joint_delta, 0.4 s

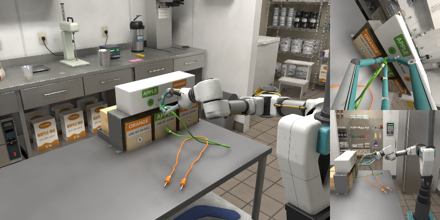R joints 80 14 -79 120 16 -100 140, 653 116 213, 88 14 -46, 37 -82 44, 13, tips 0 -11 198, 9 5 198, -14 9 199. Torso joints 285. Camera -355 718 667, 79 -48 -37, -52 -85 -1

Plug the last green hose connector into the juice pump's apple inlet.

R507493502462502522494487t499513495i491494497m520484490
